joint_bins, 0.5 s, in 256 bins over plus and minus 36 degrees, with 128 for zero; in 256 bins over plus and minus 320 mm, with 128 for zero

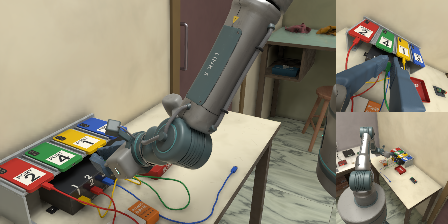R joints -70 63 85 -92 56 -52, 460 586 139, 89 3 -45, 14 -97 22, 11. Torso joints 305. Camera -64 947 526, 61 -67 -41, -74 -67 -1

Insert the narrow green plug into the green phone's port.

133 142 107 128 125 119 22 128
